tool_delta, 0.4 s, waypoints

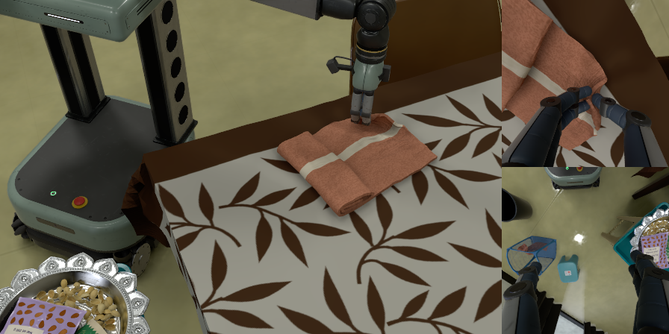R -735 680 779, 0 100 0, 92 0 -39, 126, tips 0 -75 146, 12 74 147, -12 74 147. L 201 878 966, -3 99 -11, 33 11 94, 0, tips 0 17 144, 12 1 146, -12 1 145. Camera 1673, -3 72 69, 100 4 0

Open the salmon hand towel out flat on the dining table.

R500500500500500500500 L500545495521501501500t500480491i500516491m500514492
